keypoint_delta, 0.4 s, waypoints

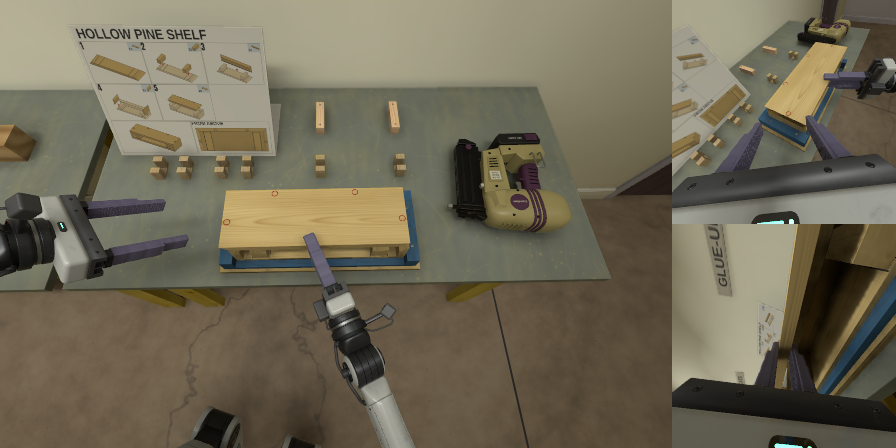R -46 619 234, -40 0 92, 0 100 -1, 19. L -300 520 232, 59 67 46, 62 0 -79, 80. Base. Camera 738, 1 91 41, 100 -1 0

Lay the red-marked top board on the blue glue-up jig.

R505510501499509500500486501 L500500500 B500500500
